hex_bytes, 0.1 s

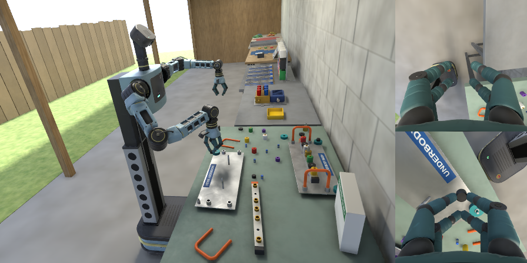R 9 675 1186, 0 100 0, -65 0 76, 14, tips 19 -14 130, 19 16 131, -19 5 128, -19 -5 128. L 109 577 1875, 0 100 0, 92 0 -39, 33, tips 19 24 131, 19 -25 131, -19 -24 131, -19 24 131. Base. Camera 1607, -5 43 90, 99 12 0

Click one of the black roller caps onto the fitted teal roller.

73386680F7FC800785FFF8008008008008008008008008008008008008067FF803800800800B56800800800800800800800800800800800800800800800
